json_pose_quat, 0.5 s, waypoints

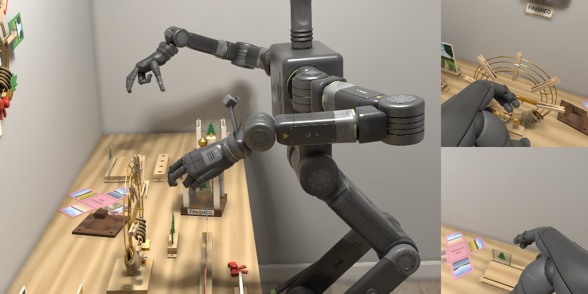R 492 -305 300, 5 49 -87, 100 -9 0, 96, tips 15 -12 123, 24 105 125, 6 105 125, -10 40 66, -22 39 60. L 359 419 249, 35 -62 -70, -87 -50 0, 49, tips 15 -15 124, 24 -79 125, 6 -79 125, -10 -40 66, -22 -39 59. Base. Camera 351 1711 752, -5 -95 -32, -100 6 -2
{"right": {"position": [0.492, -0.305, 0.300], "rotation": [0.172, -0.713, -0.652, -0.191], "gripper": 0.096, "thumb": [0.015, -0.012, 0.123], "index": [0.024, 0.105, 0.125], "middle": [0.006, 0.105, 0.125], "ring": [-0.010, 0.040, 0.066], "little": [-0.022, 0.039, 0.060]}, "left": {"position": [0.359, 0.419, 0.249], "rotation": [0.193, 0.798, -0.463, 0.333], "gripper": 0.049, "thumb": [0.015, -0.015, 0.124], "index": [0.024, -0.079, 0.125], "middle": [0.006, -0.079, 0.125], "ring": [-0.010, -0.040, 0.066], "little": [-0.022, -0.039, 0.059]}, "base": [0.000, 0.000, 0.000]}

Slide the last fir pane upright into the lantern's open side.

{"right": {"position": [0.506, -0.300, 0.289], "rotation": [0.160, -0.715, -0.656, -0.183], "gripper": 0.090, "thumb": [0.015, -0.006, 0.124], "index": [0.024, 0.100, 0.126], "middle": [0.006, 0.100, 0.125], "ring": [-0.010, 0.040, 0.067], "little": [-0.021, 0.039, 0.060]}, "left": {"position": [0.360, 0.419, 0.249], "gripper": 0.050, "thumb": [0.015, -0.014, 0.124], "ring": [-0.010, -0.040, 0.065], "little": [-0.021, -0.039, 0.059]}}
